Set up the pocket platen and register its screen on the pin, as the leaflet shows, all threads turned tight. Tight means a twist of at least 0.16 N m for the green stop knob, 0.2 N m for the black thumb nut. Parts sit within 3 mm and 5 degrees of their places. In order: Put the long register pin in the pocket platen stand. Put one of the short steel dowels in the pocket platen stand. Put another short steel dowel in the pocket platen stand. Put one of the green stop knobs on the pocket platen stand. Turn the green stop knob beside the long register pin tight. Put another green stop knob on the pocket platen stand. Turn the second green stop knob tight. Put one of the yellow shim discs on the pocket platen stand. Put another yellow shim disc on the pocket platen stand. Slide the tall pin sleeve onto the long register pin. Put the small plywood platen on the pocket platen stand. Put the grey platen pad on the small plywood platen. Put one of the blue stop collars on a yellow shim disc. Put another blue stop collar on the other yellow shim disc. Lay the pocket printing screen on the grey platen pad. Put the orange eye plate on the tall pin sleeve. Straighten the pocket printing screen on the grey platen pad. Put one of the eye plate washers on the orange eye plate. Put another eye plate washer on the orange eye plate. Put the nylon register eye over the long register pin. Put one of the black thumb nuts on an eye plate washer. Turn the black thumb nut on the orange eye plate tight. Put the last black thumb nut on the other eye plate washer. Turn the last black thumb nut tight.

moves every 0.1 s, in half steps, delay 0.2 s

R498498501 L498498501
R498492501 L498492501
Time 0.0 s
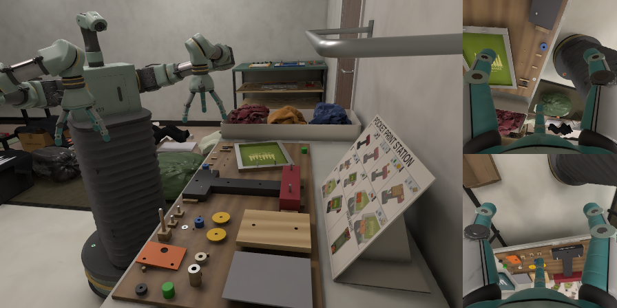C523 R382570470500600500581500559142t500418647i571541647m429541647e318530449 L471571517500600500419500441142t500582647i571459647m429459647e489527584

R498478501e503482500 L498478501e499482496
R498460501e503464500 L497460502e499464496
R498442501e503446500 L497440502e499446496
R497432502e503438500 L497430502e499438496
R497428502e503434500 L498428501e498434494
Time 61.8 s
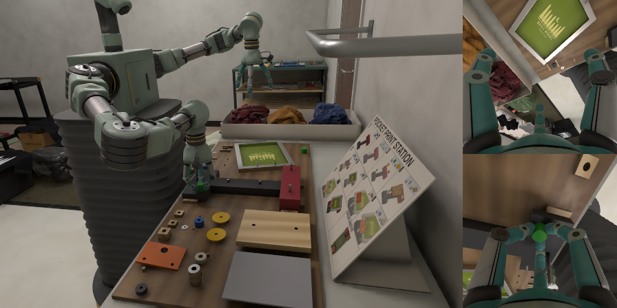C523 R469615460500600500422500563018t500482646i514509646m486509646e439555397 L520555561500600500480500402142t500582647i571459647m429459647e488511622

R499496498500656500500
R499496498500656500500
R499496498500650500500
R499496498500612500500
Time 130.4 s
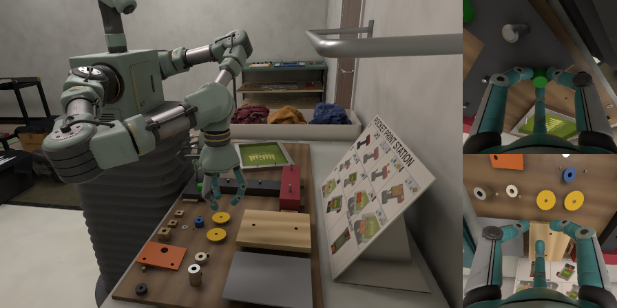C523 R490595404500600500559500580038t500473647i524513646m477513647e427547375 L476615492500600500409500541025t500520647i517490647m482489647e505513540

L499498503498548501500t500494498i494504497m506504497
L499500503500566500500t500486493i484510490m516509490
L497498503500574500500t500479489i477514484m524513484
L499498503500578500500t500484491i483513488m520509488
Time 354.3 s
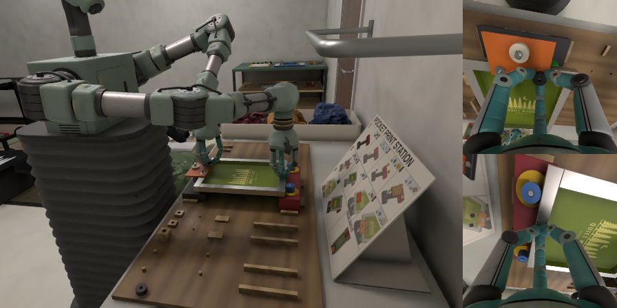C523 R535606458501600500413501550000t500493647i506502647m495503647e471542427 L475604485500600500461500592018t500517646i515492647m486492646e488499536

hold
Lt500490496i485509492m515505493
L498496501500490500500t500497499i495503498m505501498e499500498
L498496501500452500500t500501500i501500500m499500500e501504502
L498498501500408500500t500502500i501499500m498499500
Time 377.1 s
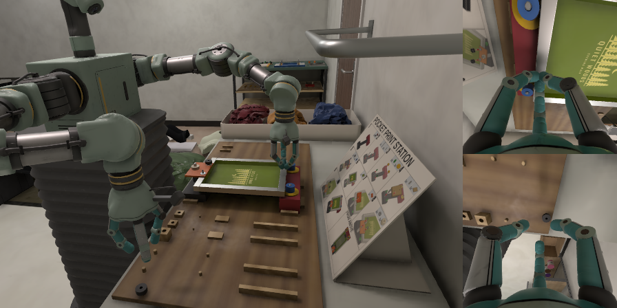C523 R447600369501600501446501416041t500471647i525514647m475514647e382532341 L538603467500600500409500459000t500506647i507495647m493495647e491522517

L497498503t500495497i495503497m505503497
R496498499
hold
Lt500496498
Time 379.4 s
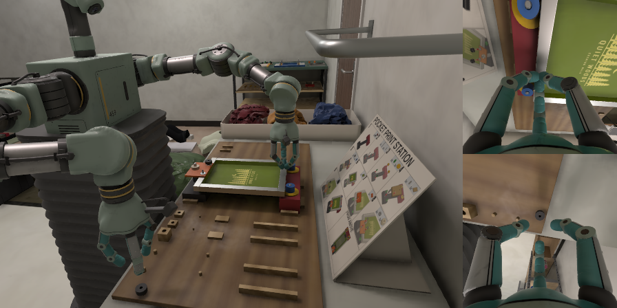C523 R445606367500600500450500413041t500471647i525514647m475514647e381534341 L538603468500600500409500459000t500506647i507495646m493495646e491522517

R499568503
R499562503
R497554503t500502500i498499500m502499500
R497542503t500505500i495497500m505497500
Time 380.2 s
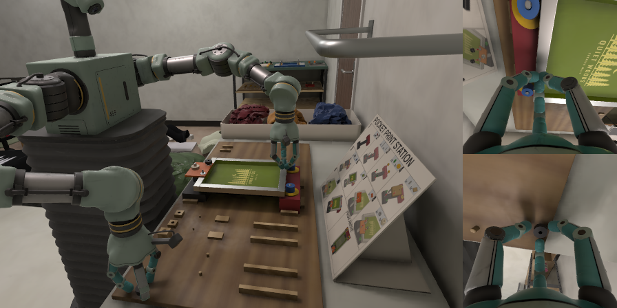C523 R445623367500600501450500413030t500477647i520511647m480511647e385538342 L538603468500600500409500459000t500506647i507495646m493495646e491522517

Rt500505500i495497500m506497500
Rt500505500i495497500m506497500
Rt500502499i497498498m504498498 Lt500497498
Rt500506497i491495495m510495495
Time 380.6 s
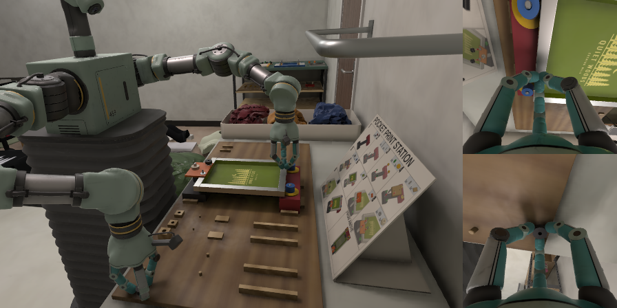C523 R445623367500600501450500413021t500482647i516509648m484509648e385538342 L538603468500600500409500459000t500506647i507495646m493495646e491522517

Rt500511494i485491491m515491491
Rt500513493i482491490m517490489
Rm517491490
hold
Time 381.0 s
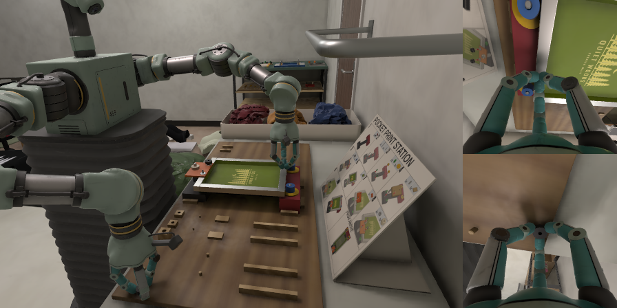C523 R445623367500600501450500413018t500483646i516509647m486508647e385538342 L538603468500600500409500459000t500506646i507495646m493495646e491522517

R499492503t500512495m516492491
R499488503i483490490
R499472503
R499454503
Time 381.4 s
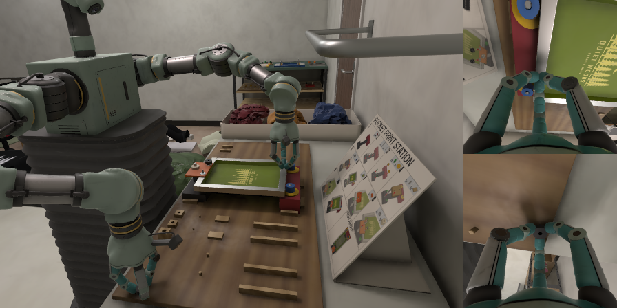C523 R445623367500600501450500413018t500483646i516509647m486508646e385538342 L538603468500600500409500459000t500506646i507495646m493495646e491522517

R499430503
R500410506500496500500
R504400522500484500500
R509400542500468500500 Lm504503498
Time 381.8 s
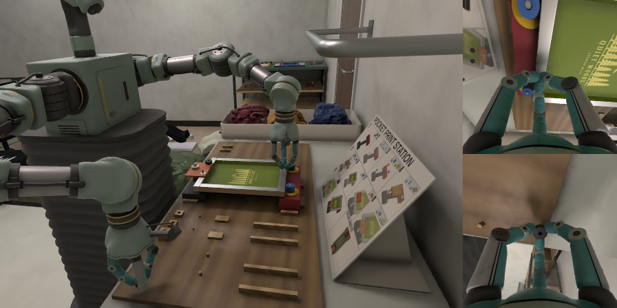C523 R445614367500600500450500413018t500483646i516508647m486508646e382536341 L538603468500600500409500459000t500506646i507495646m493495646e491522517

R517412575500444500500e548474502 Le499506492
R526426606498420501500e581472507
R532442633498398501500e613468512
R535454649498384501500 L497498503
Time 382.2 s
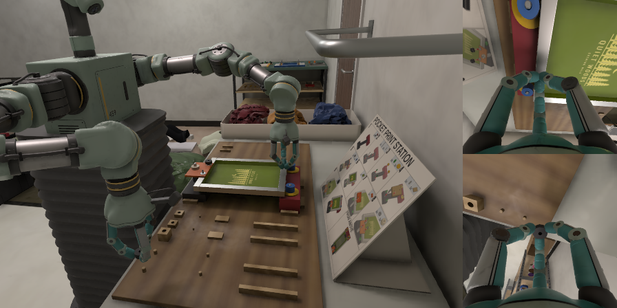C523 R448601376500600501473501404018t500483646i516508647m486508646e387532342 L538603468500600500409500459000t500506646i507495646m493495646e491522517

R537464659500376500500
R539470665500374500500
R539478667502372499500
R538482669502372499500
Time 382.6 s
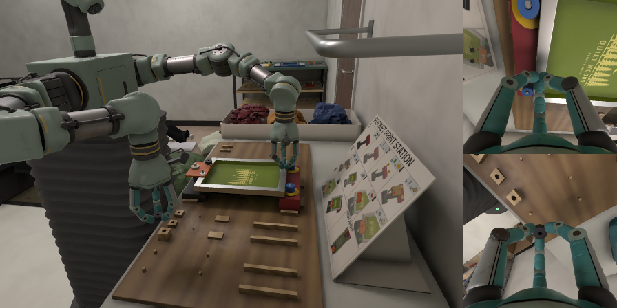C523 R454595399500600500535500406018t500483646i516508647m486508646e409527346 L538603468500600500409500459000t500506646i507495646m493495646e491522517

R538488669502372499500
R538492669500372500500
R538498669500372500500
R538504669500372500500
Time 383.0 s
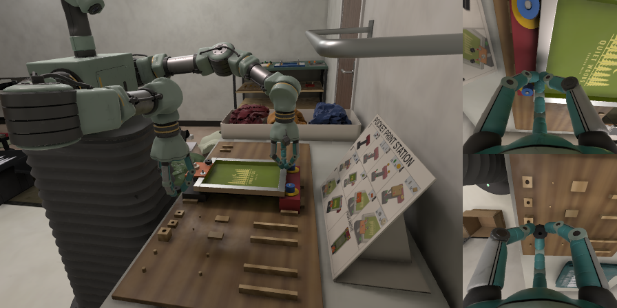C523 R460593425500600500587500450018t500483646i516508647m486508646e436523360 L538603468500600500409500459000t500506646i507495646m493495646e491522517

R537508665500374500500
R537512659502378499500
R532512641502392499500
R527512620502410499500
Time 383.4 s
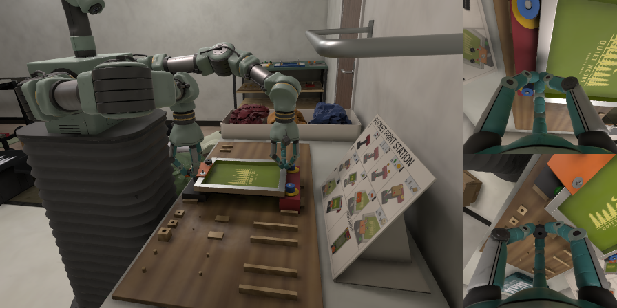C523 R467594450500600499599500515018t500483646i516508647m486508646e456520383 L538603468500600500409500459000t500506646i507495646m493495646e491522517

R520510589502434499500
R510506558500456500500
R505504532500474500500
Ri482491490m516493492
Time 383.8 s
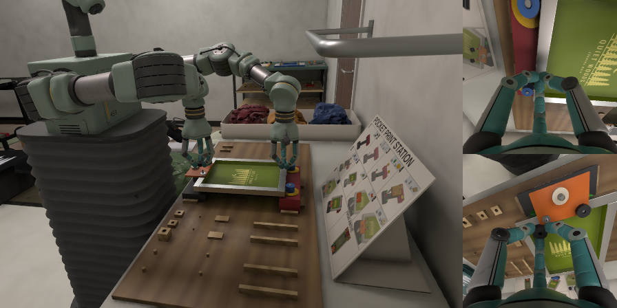C523 R471596466500600500584500554018t500483646i516508647m486508646e464519399 L538603468500600500409500459000t500506646i507495646m493495646e491522517

hold
hold
R498498501502500499500
hold
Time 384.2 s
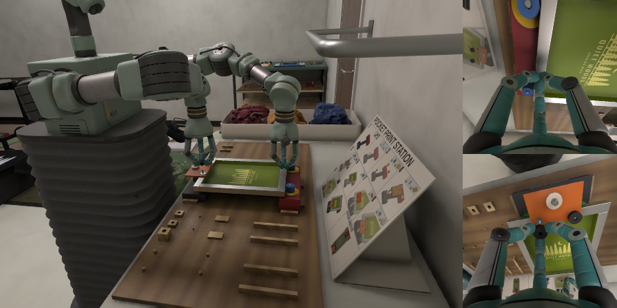C523 R471596468500600500581500559018t500483646i516509647m486508647e465519401 L538603468500600500409500459000t500506646i507495646m493495646e491522517

hold
hold
hold
hold
R497498499
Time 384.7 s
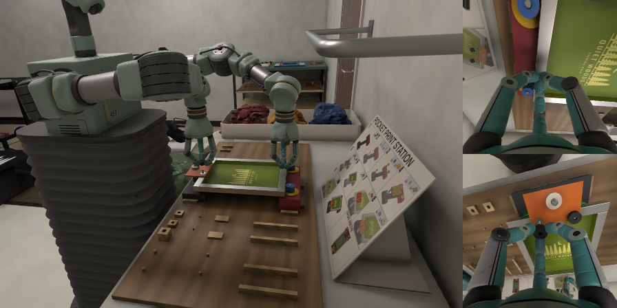C523 R471596468500600501581500559018t500483646i516509647m486508647e465519401 L538603468500600500409500459000t500506646i507495646m493495646e491522517

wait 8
L496498501
R497504499 L494504500
R497512497 L494510500
R497522497 L494514500
R497528499 L494514500
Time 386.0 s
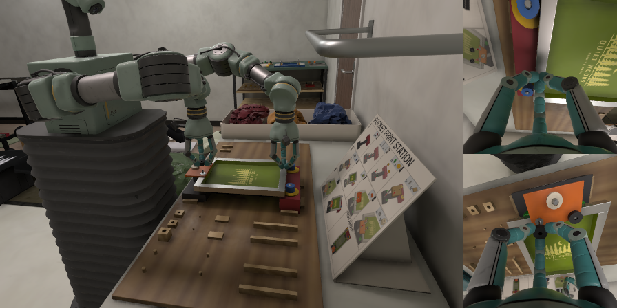C523 R471597468500600501581500559018t500483646i516509647m486508647e465519400 L537604468500600500409500459000t500506646i507495646m493495646e491522517

R498526501 L496512501
R498518501 L496508501
R498510501 L496504501
L496504501t500489494i487507492m513507492
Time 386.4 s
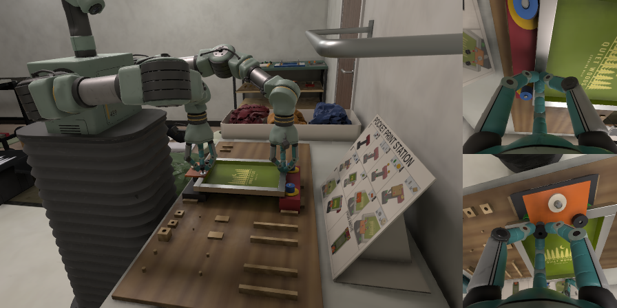C523 R471601467500600501581500559018t500483646i516509647m486508647e465522400 L537606468500600500409500459000t500506646i507495646m493495646e491524517

Lt500482489i479513484m522513484
Lt500479487i475515481m525515481
hold
hold
R498500501t501513493i480490488m518491490
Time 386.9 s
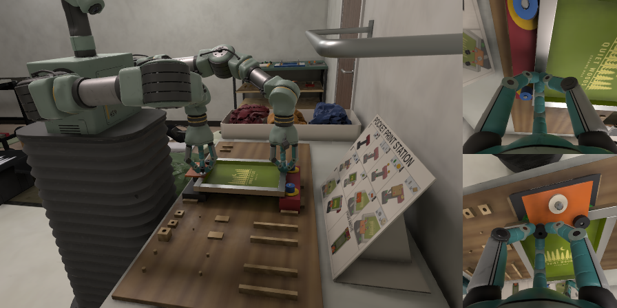C523 R471602467500600501581500559018t500483646i516509647m486508647e466523400 L537606468500600500409500459000t500505646i505496646m495496646e491524517

R498502501t501514493i479490487m518491489 Lt500479488i476515481m524515481
R498504501t501514493
R498506501500508500500t501513493i480489488m519491489
R497504499500548500500
R496502499500594500500 Lt500480487
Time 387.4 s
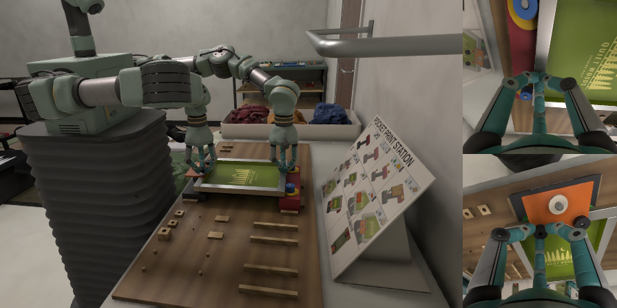C523 R471603467500600501581500558018t500484646i515509646m486508647e466523400 L537606467500600500409500459000t500504646i505495646m495495646e491524517

R496502499498632501500e499548492
R496500499498650501500
R496500499500658500500
R496500499500662500500t501513494
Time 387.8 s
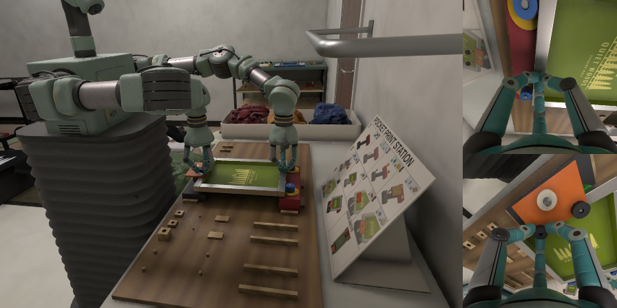C523 R471603467500600500600500506017t500484645i516509646m486509646e466528399 L537606467500600500409500459000t500504646i505495646m495495646e491524517

R496500501500662500500e496560489
R496500501501664502500
R496500501501664502500
R498502501500662500500t501513494i479490488m517490490
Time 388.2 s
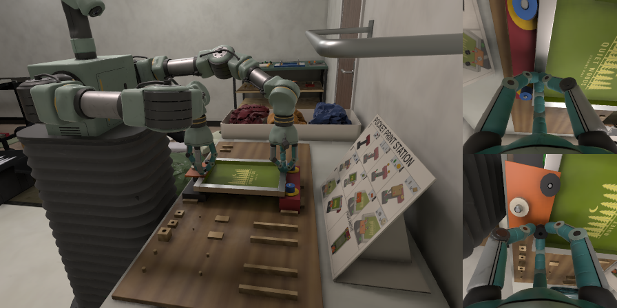C523 R470603467500600500570500429018t500484646i516509646m487509646e465537398 L537606467500600500409500459000t500504646i505495646m495495646e491524517

R498502501500662500500t501513494e492562501
R498500501500662500500t501513494
R498500501500662500500t501513494
R498500501500662500500t501513493e489564506
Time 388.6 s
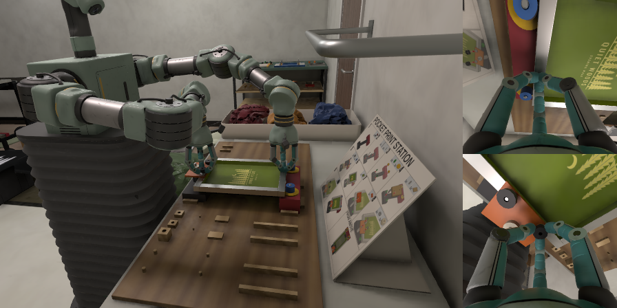C523 R470603468500600501492501400018t500483646i516508646m486508646e464545398 L537606467500600500409500459000t500504646i505495646m495495646e491524517

R498500501499660503500t501513493
R498502501501660502500t501514493
R498500501501658502500t501514494i479491488
R498500501500658500500t501514494
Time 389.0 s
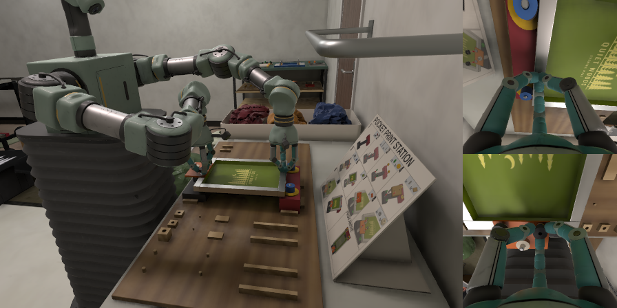C523 R471603468500600501420500441018t500483646i516508646m486508646e463555399 L537606467500600500409500459000t500504646i505495646m495495646e491524517

R498500501498656501500t501514493e494528506
R497500499498654501500t501514493i479490488e497514503
R497500499498654501500t501514493m518492490e499502498
R497500499500654500500t501514493e497506499
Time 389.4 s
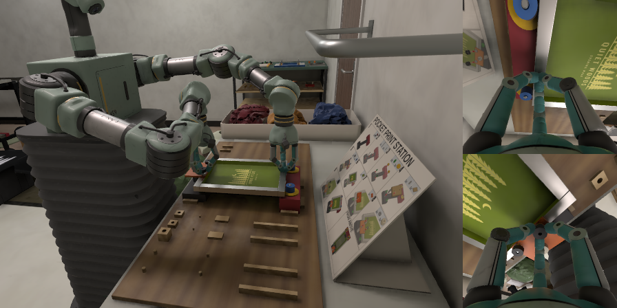C523 R471603468500600500402500520018t500483646i515509646m486508646e462560400 L537606467500600500409500459000t500504646i505495646m495495646e491524517

R497500499500654500500t501514493e499502498
R497500499501654502500t501513493e497504499
R497500499501652502500t501513493e499500496
R497500499501652502500t501513493
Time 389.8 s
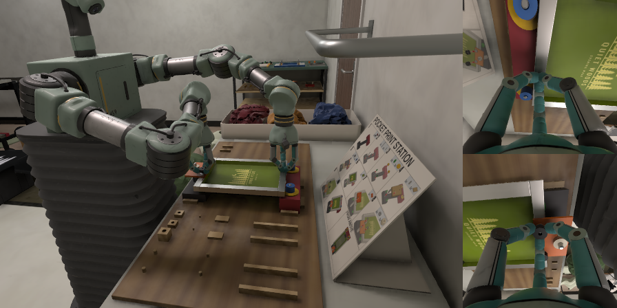C523 R471603468501600500447500585018t500483646i515509646m486508646e461560400 L537606467500600500409500459000t500504646i505495646m495495646e491524517

R497500499500628500500t501513494e496514501
R496500499500586500500t501513494
Rt501513494
Rt501513494
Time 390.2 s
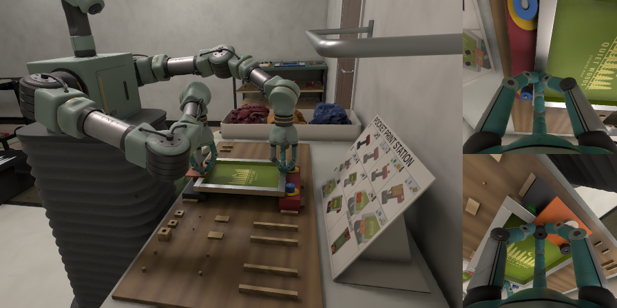C523 R471603467500600500515500599018t500484646i515509646m486508646e461562401 L537606467500600500409500459000t500504646i505495646m495495646e491524517

Rt501513494
Rt501513494
Rt501513494i480489488
Rt501506497i489494495m510495496
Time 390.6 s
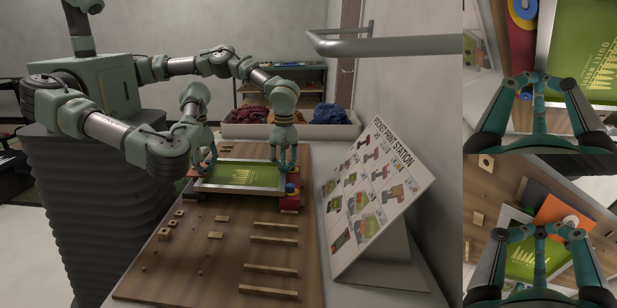C523 R471603467500600500523499597018t500484646i515509646m485508647e461562401 L537606467500600500409500459000t500504646i505495646m495495646e491524517

Rt500500499i499500500m501500500
R498500501498472501500t500498500i501501500m499501500e507468491
R498500501498428501500t500498500i502501500m498501500e512444487
R498500501500386500500t500497500i503502499m498502499
R498498501500360500500t500494500i506503499m494504499
R498498501500348500500i506502500
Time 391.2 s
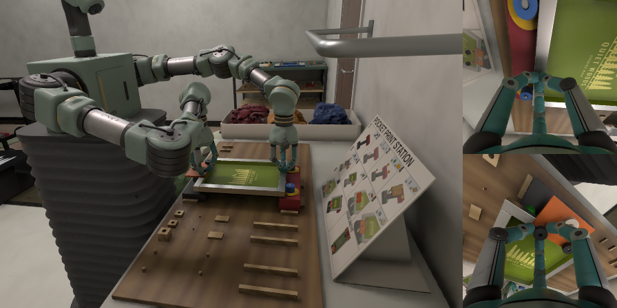C523 R471603467500600500495500600024t500481646i517511646m482510647e462556399 L537606467500600500409500459000t500504646i505495646m495495646e491524517

R498496501500344500500t500496501i504501501
R498498501500342500500t500497501
R498498501500342500500
R498498501500342500500
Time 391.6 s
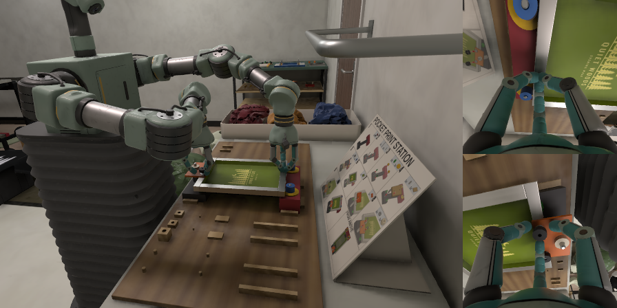C523 R471603467500600500424500565036t500475646i523513647m477513646e464546398 L537606467500600500409500459000t500504646i505495646m495495646e491524517

R498496501500342500500
R498496501500340500500
R500498500500340500500
R500498500500340500500
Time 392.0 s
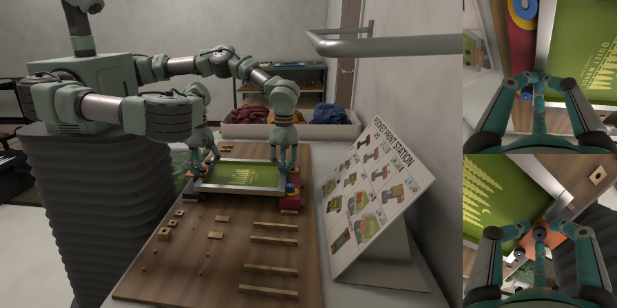C523 R471603467500600500401500486037t500474647i523513647m477513646e465537398 L537606467500600500409500459000t500504646i505495646m495495646e491524517

R500498500500342500500
R498498501500342500500
R498498501500342500500
R498498501500342500500e501468508
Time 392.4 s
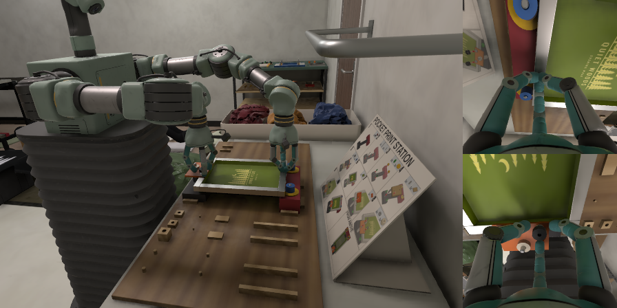C523 R471603467500600500445500416037t500474647i523513647m477513646e466529400 L537606467500600500409500459000t500504646i505495646m495495646e491524517

R498498501500342500500
R498498501500342500500
R500498500500340500500
R498496501500340500500
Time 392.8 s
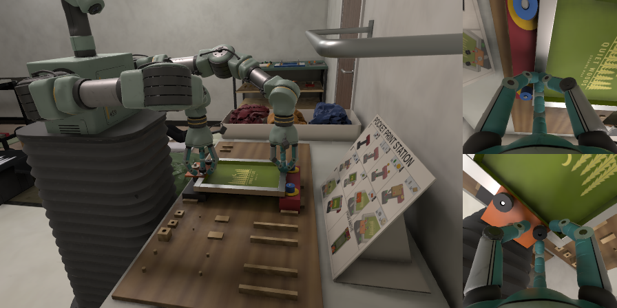C523 R471604467500600500526500403037t500474647i523513647m477513646e466523401 L537606467500600500409500459000t500504646i505495646m495495646e491524517

R498498501500340500500
R498498501500342500500
R498498501500342500500
R500498500500342500500
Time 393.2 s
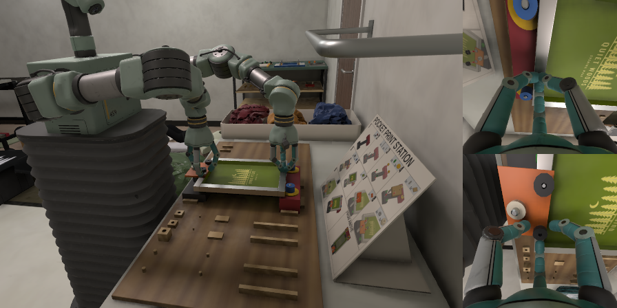C523 R471604468500600500590500456037t500474647i523513647m477513646e466516404 L537606467500600500409500459000t500504646i505495646m495495646e491524517

R498498501500340500500
R498498501500366500500t500505500i495498500m503498500
R498498501500412500500
R498498501500458500500t500505500i495497500m503498501
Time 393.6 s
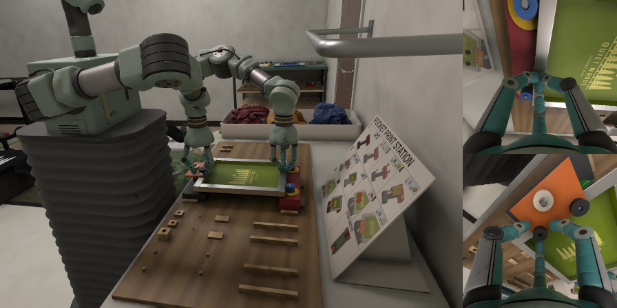C523 R471604468500600500593500536035t500475647i522513647m477513646e465511406 L537606467500600500409500459000t500504646i505495646m495495646e491524517

R498498501500488500500t500505500i495497500m503498501
R498498501500524500500t500505500i496497500m504498500
R498498501500572500500t500505500i495497500m505497500
R498498501500614500500t500501500i499500500m505497500
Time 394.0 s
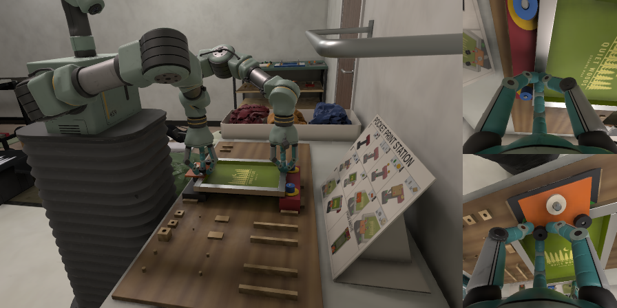C523 R471603468500600500587500550023t500482647i516510647m481511647e465510407 L537606467500600500409500459000t500504646i505495646m495495646e491524517

R500498500500642500500t500500499m502499499
R500498500500654500500t500507497i490496495m507496496
R497498499500658500500t500513494i483491491m513491492
R497498499500658500500t500517492i478489487m518488489
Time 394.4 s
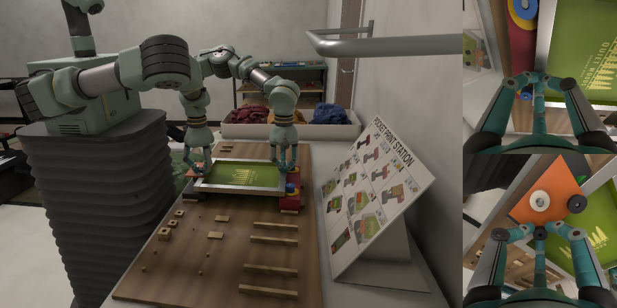C523 R471603468500600500599500487020t500482647i516508647m484510647e466514405 L537606467500600500409500459000t500504646i505495646m495495646e491524517

R497498499500658500500t500515493
R497496499500660500500e500548483 L497504503
R497496499500660500500m518487489
R496496499500660500500i479491488
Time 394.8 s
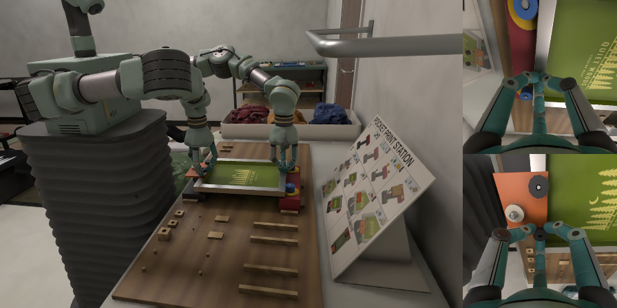C523 R471604468500600500556500417018t500485646i515507647m485510646e466520402 L537606467500600500409500459000t500504646i505495646m495495646e491524517

R496496501500658500500
R496496501500658500500
R496496501500660500500
R494496500500660500500
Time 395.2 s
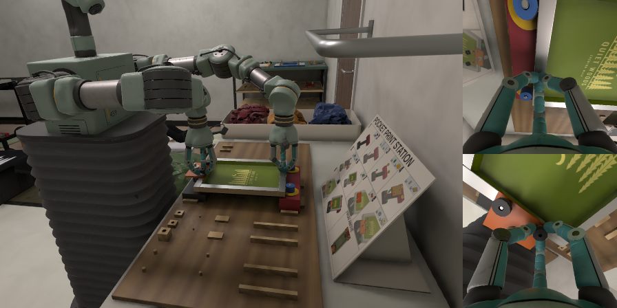C523 R471604467500600500476500403017t500484646i515507647m485510646e466527400 L537606467500600500409500459000t500504646i505495646m495495646e491524517

R494496500500660500500
R494496500501658502500
R494496502501658502500
R496496501501658502500i478493488m517488489e493562498
